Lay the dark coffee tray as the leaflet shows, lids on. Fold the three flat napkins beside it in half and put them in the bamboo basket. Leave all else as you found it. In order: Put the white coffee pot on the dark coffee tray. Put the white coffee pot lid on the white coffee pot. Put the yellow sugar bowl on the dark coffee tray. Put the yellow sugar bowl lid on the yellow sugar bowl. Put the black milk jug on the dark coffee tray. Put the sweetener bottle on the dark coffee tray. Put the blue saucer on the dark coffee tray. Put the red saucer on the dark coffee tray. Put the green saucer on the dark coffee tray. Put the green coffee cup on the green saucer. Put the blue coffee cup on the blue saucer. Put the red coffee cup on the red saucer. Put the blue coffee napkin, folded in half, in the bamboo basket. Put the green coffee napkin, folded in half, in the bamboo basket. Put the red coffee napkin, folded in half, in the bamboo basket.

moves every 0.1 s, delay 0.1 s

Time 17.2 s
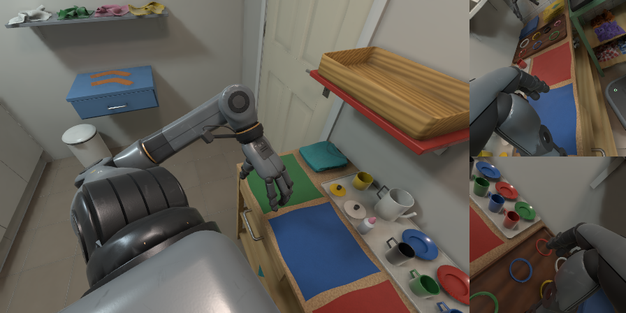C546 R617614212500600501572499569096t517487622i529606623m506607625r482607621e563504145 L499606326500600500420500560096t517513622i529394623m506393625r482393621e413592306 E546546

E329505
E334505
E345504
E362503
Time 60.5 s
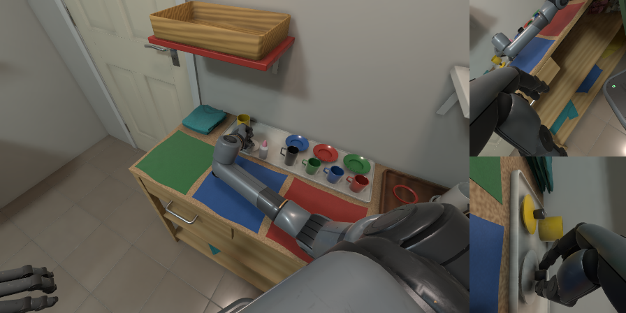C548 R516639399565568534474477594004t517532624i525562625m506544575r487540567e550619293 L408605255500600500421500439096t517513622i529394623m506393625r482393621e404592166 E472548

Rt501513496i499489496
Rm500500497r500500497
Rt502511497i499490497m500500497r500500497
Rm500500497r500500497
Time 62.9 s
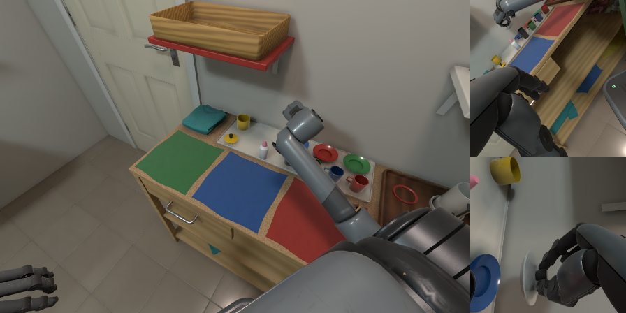C548 R560613395556569546454480586002t516535623i525561624m506545564r487542557e580615279 L408605255500600500421500439096t517513622i529394623m506393625r482393621e404592166 E472548

R540495483500493500500
R537495482500495501500
R536496480
R535497479500500500500
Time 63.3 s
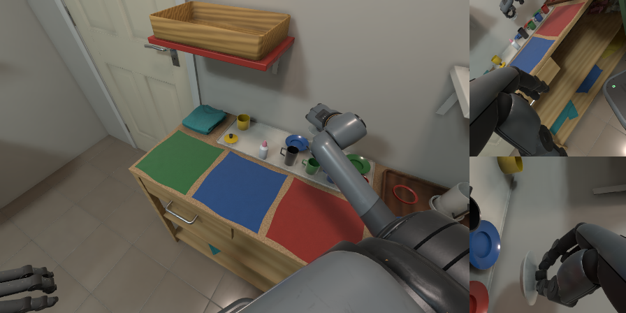C548 R577611388550570551445480581002t516535623i525561624m506545564r487542557e593609266 L408605255500600500421500439096t517513622i529394623m506393625r482393621e404592166 E472548

R534498477500502499500
R534498476500503500500
R533498475500504500500t504510497i499489496r500501500
R532499475500504500500
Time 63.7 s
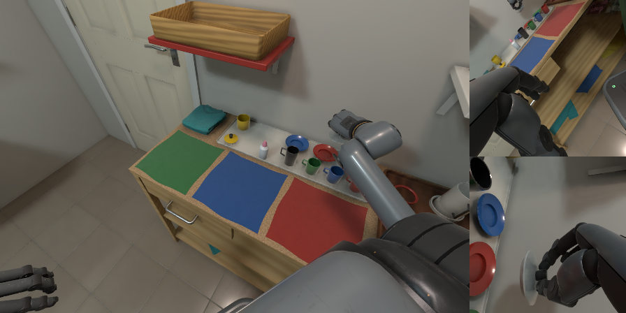C548 R591610378551570550447480583002t516535623i525561624m506545564r487542557e598605253 L408605255500600500421500439096t517513622i529394623m506393625r482393621e404592166 E472548

R532499475500504500500
R533498475500504500500
R533498475500503499500
R532499475500504500500
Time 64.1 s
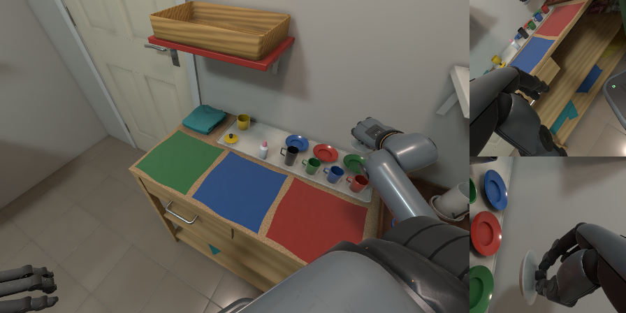C548 R607610366555569547452480585002t517534623i525561624m506545564r486543557e600598236 L408605255500600500421500439096t517513622i529394623m506393625r482393621e404592166 E472548

R532499475500504500500
R533499476500504500500
R533499477500504500500
R533500477500505500500
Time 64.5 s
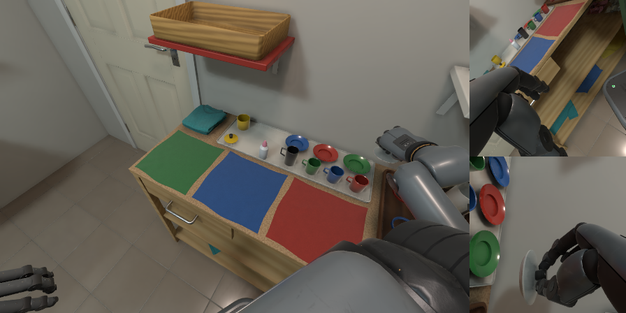C548 R620609357557570544457480588002t517534623i525561624m506545564r486543557e600594228 L408605255500600500421500439096t517513622i529394623m506393625r482393621e404592166 E472548

R534500478500505499500e491499485
R535500479500505499500e486509490
R534502479500505500500e485512494
R535502480500505500500e488508495
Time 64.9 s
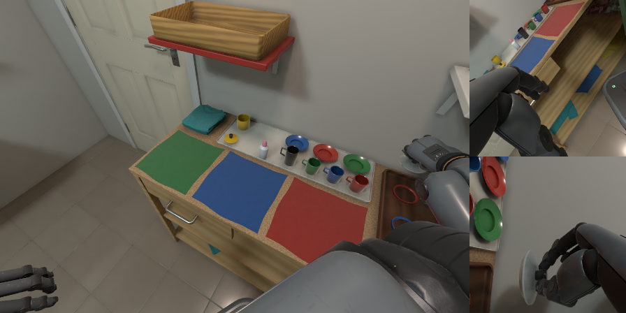C548 R635610347560569540463480591002t517534623i525561624m506545564r486543557e596592221 L408605255500600500421500439096t517513622i529394623m506393625r482393621e404592166 E472548

R535502481500506500500e491507498
R535502480500506500500e493506498
R535502480500506500500e497502497
R534501481500505499500e496504500
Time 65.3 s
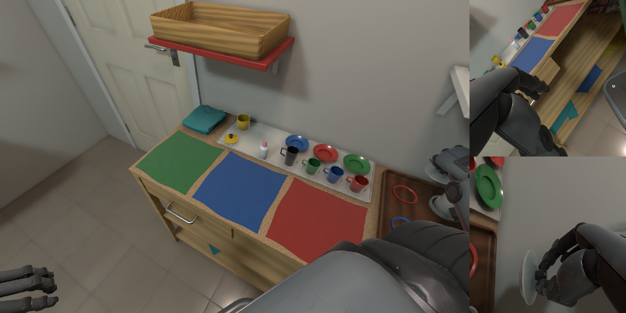C548 R652611337563569534472479594002t517534623i525561624m506545564r486543557e592595219 L408605255500600500421500439096t517513622i529394623m506393625r482393621e404592166 E472548

R532501483500505499500e497504502
R527502485500504500500
R521501488500503500500
R516500491500503500500
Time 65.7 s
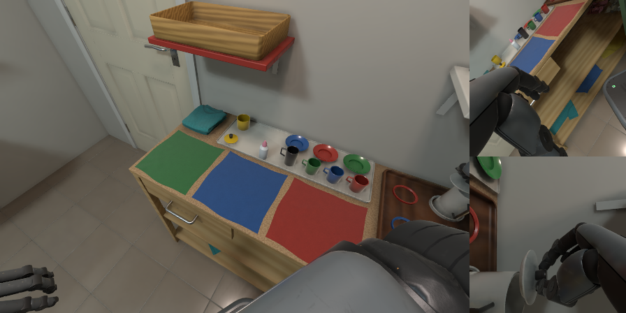C548 R664612331565569531477479595002t517534623i525561624m506545564r486543557e592595219 L408605255500600500421500439096t517513622i529394623m506393625r482393621e404592166 E472548

R511500494
R505500497500501500500
hold
hold
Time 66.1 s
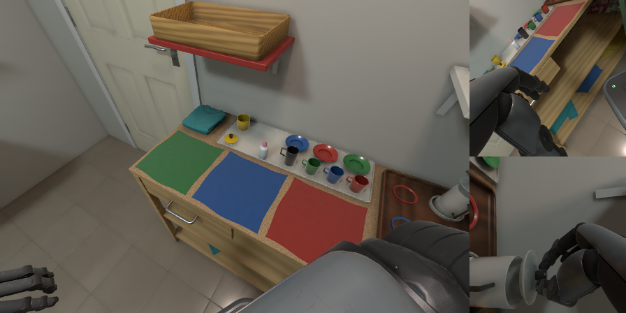C548 R667612329566569530479479596002t517534623i525561624m506545564r486543557e593594219 L408606255500600500421500439096t517513622i529394623m506393625r482393621e404592166 E472548

hold
R500501500501500500500
R501502499
R502502499501500500500
R503503498
